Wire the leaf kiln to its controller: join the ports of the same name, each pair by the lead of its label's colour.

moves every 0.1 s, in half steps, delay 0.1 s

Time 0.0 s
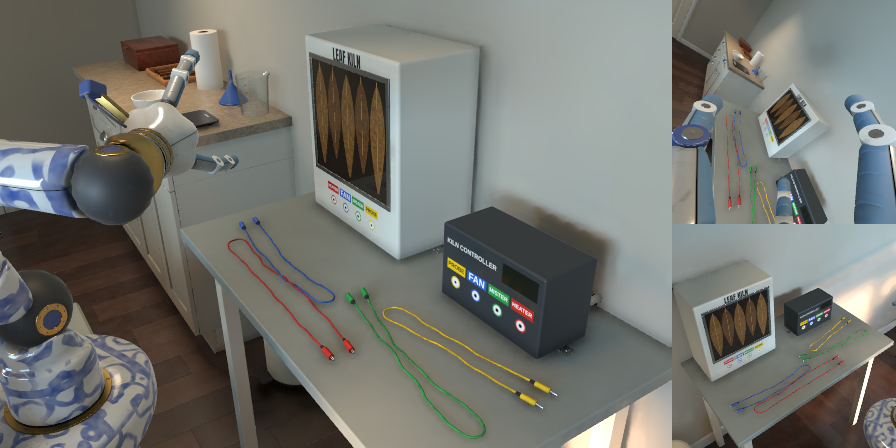C528 R445565448503506600597475499142t500418647i571541647m429541647e364559399

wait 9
R500500502
R506502515494500497500t500506500i495497500m505497500
R514506533485500494500t500512500i490494500m510494500
R522512554479498490500t500511500i490494500m510494500
R530518567473498489500t500509499i491495499m509495499
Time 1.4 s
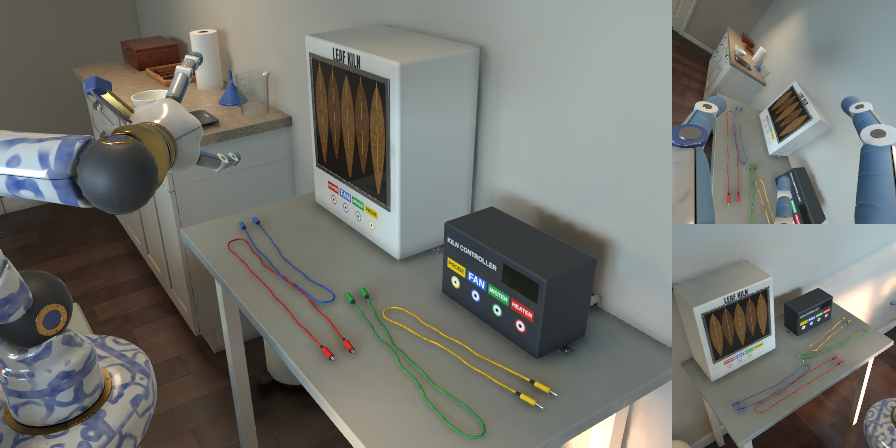C528 R446565451503511599596473500135t500425647i565538647m435538647e365558401

R535528581468496485500t500506500i491495500m509495500
R536536587466494484500t500505500i490495500m510495500
R538542588466492486500t500506500i490494500m510494500
R535548585468492485500t500507500i490494500m510494500
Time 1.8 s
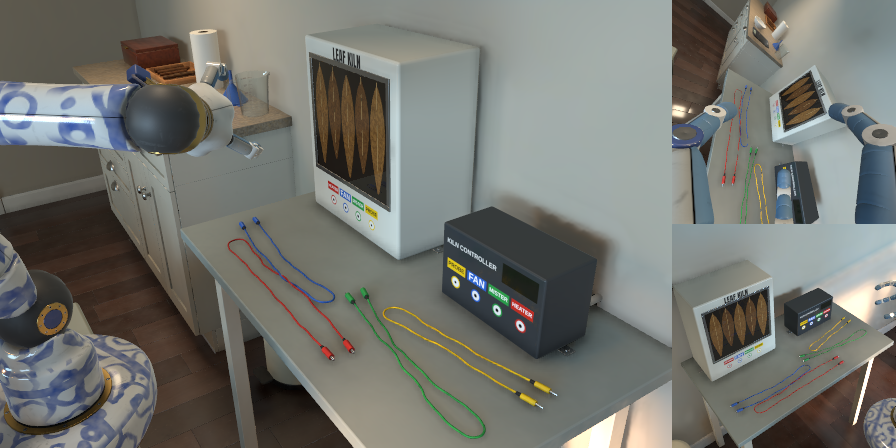C528 R454572468502534594593464511110t500435647i553531647m447531647e372552410

R530546571475492489500t500508500i490494500m510494500
R522538556481492490500t500508500i490494499m510494499
R517532542485494494500t500508500i490494495m510494495
R512528533487494495500t500508500i490494490m510494490
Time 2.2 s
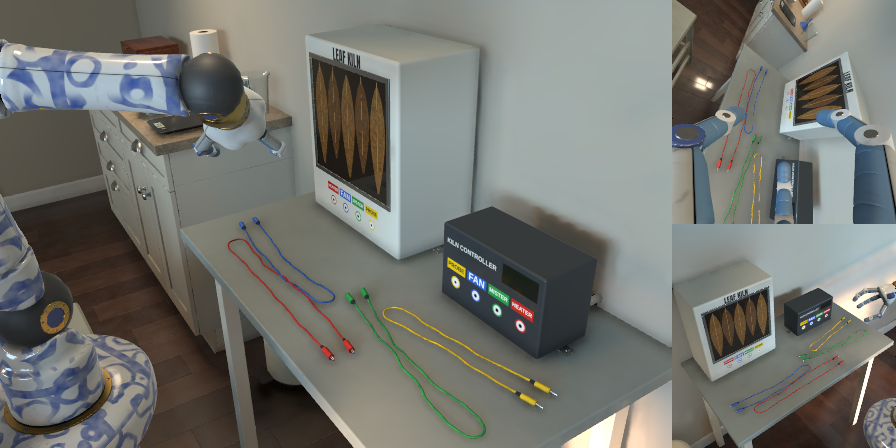C528 R460582484499552586588460525085t500444647i541524647m459524647e381548421

R508516517t500508500i489494487m511494487
R503504506t500511495i490494491m510494491
Rt500512491i490495495m510495495
Rt500512489i491495499m509495499
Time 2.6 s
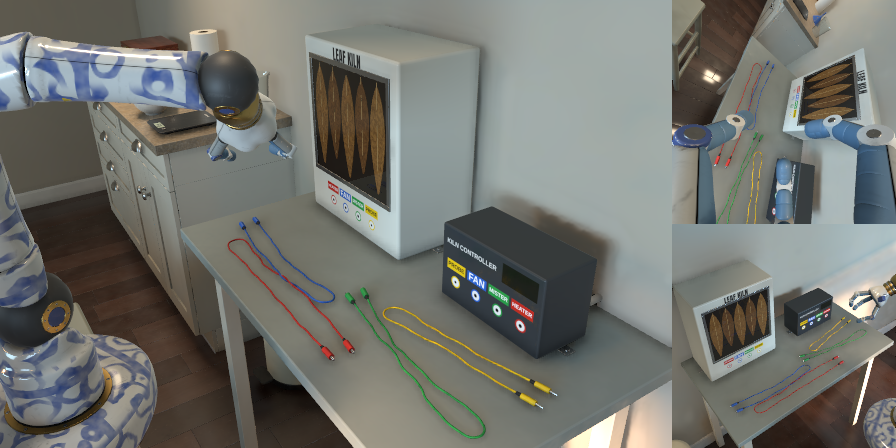C528 R462586489498556583586459530056t500455646i527516634m473516634e383547426

Rt500512490i495497499m505497499
Rt500510494i496497500m504497500 B502501496
Rt500507498i496498500m504498500 B506503484
Rt500505500i497498500m503498500 B513506468
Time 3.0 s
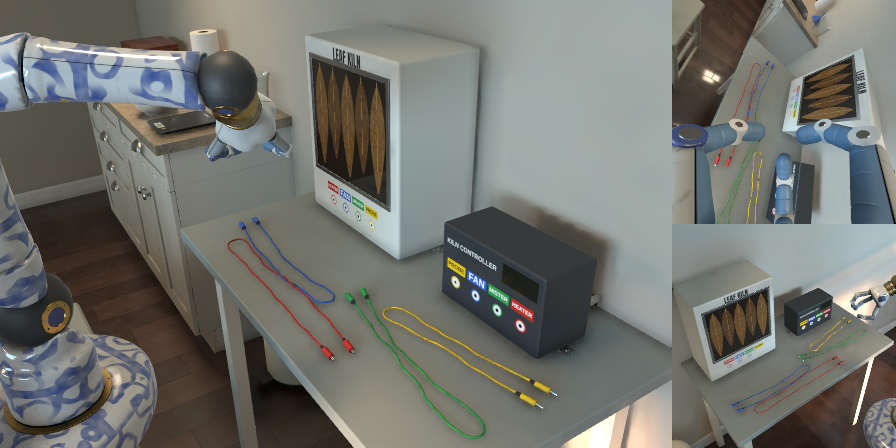C528 R462586488499556583587459529033t500471633i520511633m480511633e383547426

Rt500504500 B519509454
Rt500506500 B523511443
Rt500503499i497499499m503499499 B526512435
Rt500506497i491495495m509495495 B528512431
